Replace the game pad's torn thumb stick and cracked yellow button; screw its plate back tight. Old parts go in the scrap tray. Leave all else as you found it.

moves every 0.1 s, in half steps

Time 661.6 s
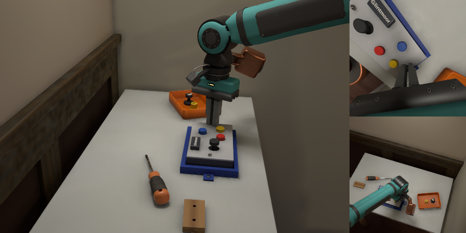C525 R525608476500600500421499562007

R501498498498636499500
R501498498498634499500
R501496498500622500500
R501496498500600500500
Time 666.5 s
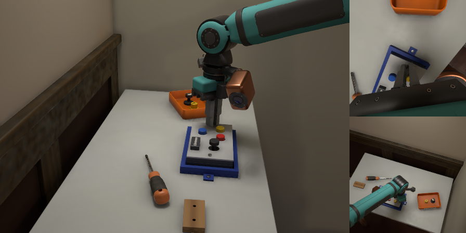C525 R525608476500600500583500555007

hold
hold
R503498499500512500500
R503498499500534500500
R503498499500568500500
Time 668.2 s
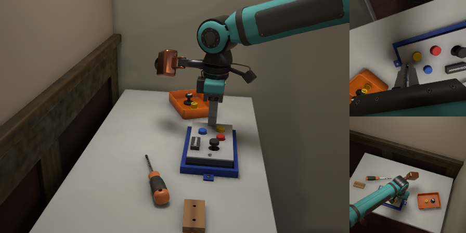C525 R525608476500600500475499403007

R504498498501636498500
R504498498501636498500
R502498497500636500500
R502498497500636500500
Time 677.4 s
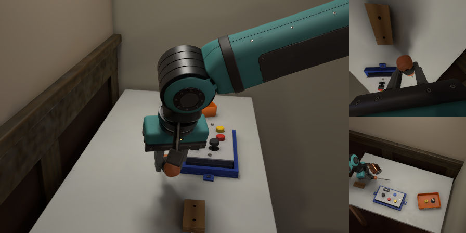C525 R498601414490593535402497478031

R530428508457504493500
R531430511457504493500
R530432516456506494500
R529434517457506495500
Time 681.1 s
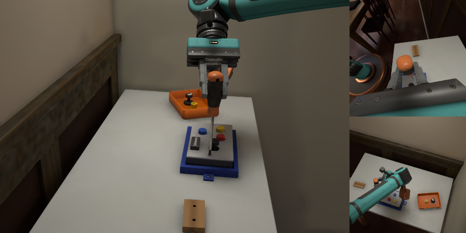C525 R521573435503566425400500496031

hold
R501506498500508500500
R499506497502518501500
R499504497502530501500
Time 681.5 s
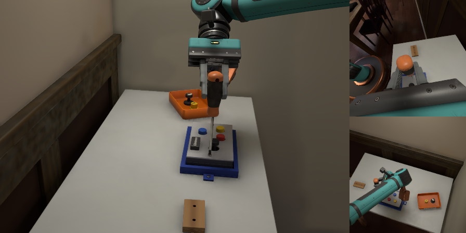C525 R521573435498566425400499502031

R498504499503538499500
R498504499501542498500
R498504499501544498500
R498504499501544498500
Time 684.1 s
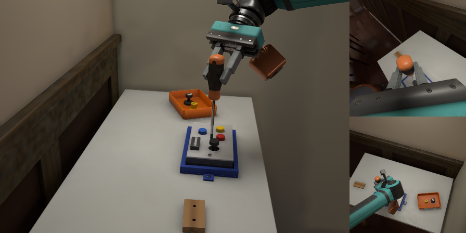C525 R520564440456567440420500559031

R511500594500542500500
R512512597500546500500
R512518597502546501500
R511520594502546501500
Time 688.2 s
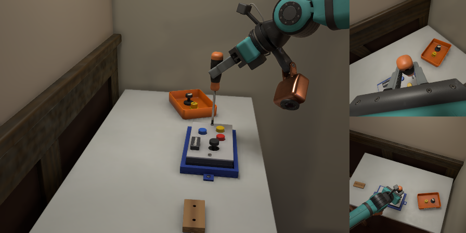C525 R523573476432566532542499591031

R502502501497494498500
R501500503497490498500
R500498500498488499500
hold
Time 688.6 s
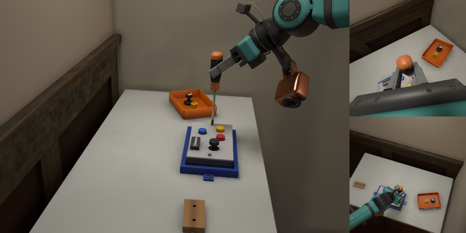C525 R523573477430566528537500593031

R499496497501496498500
R499486497501498498500
R496476495502496497500
R483466482507488493500
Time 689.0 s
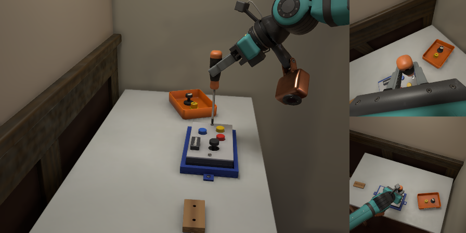C525 R523571476431567527535499594031

R466468468514480486500
R453476456521472480500
R449488451523470477500
R450500449521468476500
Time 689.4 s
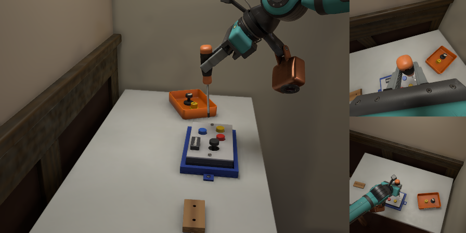C525 R516567470435572524521486597031

R451506448521468476500
R454512447521468476500
R455514445523470477500
R458520445522470478500
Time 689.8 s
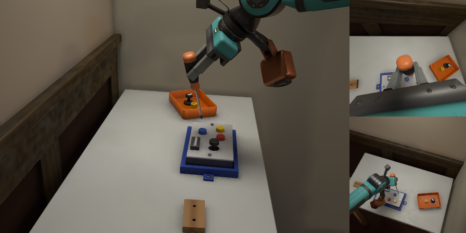C525 R507569461442578522498472596031

R462520445520470477500
R464524447521468476500
R466526446521468476500
R468526447523468477500
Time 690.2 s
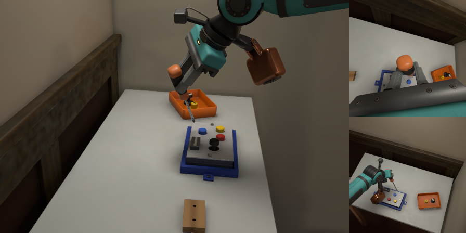C525 R500574452449583522476461589031

R471528449521468476500
R474528449521470476500
R474532449521470476500
R479532449523470477500
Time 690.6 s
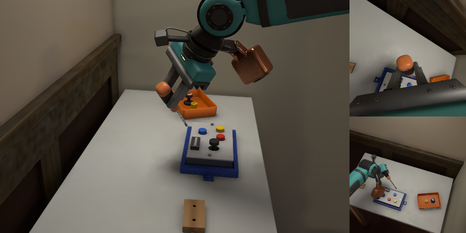C525 R495580443458587525454456577031

R482532452523468477500
R484534453521468476500
R485534454521468476500
R489534456521470476500
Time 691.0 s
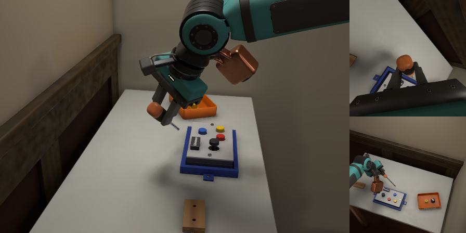C525 R491586434466589530433455559031

R493534457521470476500
R495536461521470476500
R497536462521468476500
R497536464522468478500
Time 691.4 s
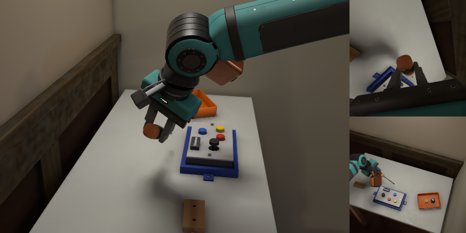C525 R490592427473589536417460539031

R499534466522468478500
R501534469521470476500
R503532471521470476500
R505534475521470476500
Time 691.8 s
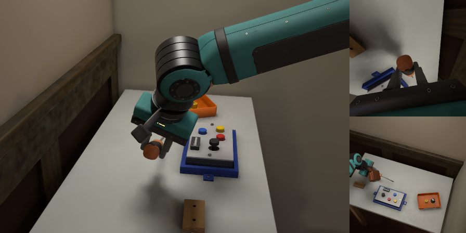C525 R490599421479588543407469517031

R507534476523468477500
R509534480523468477500
R509534480521468476500
R511534483521470476500
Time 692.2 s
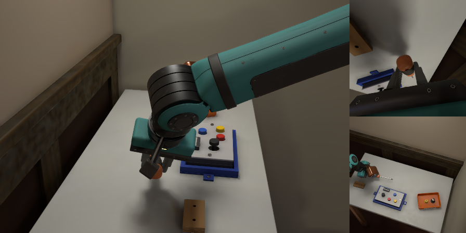C525 R491605417482584551402482495031

R512536486521470476500
R509540490519474479500
R508542491516478484500
R506536494509486490500
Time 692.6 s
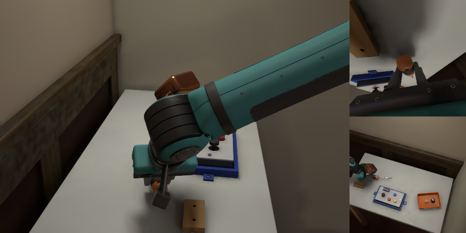C525 R492613415484580558403497477031

R506524499
R503510502
R503502502500500500513
hold
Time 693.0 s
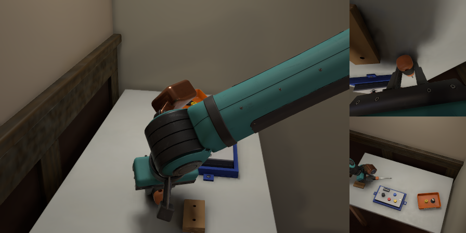C525 R492616414484579559403500474037

hold
hold
hold
R502498501
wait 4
R503496502
hold
hold
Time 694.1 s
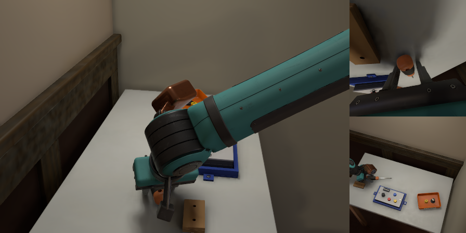C525 R493616415484579559403500474044

R503486502
R503472502
R504448501
R510428499
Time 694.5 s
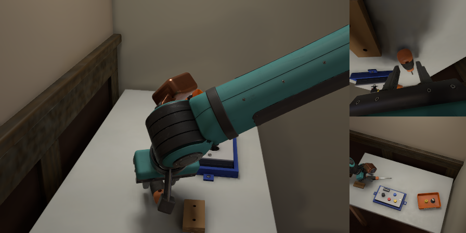C525 R493611415484579559403500474044

R524410497
R541400496
R556396492
R563396492500500500540
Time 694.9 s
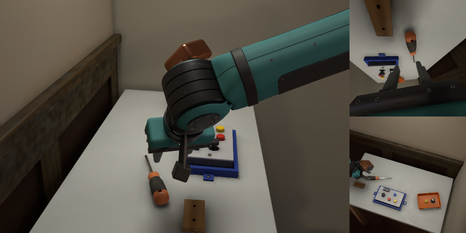C525 R500594414484579559403500474044

R562404491500500500540
R556416492500500500540
R542436495500500500537
R529456496
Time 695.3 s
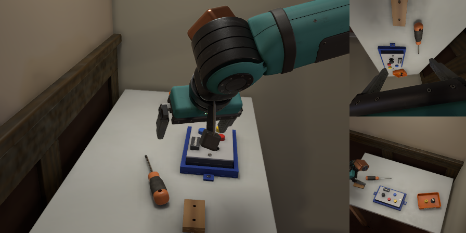C525 R509581412484579559403500474110

R516476498
hold
hold
hold
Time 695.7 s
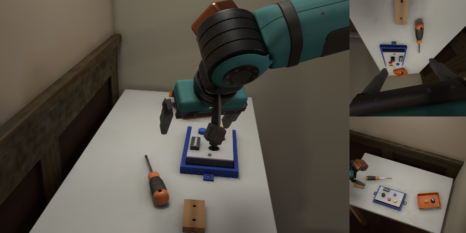C525 R510579412484579559403500474110

hold
hold
hold
hold
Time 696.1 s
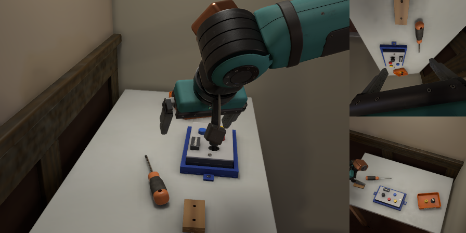C525 R510579412484579559403500474110

hold
hold
hold
hold
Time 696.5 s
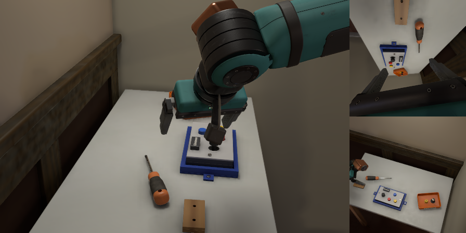C525 R510579412484579559403500474110

done
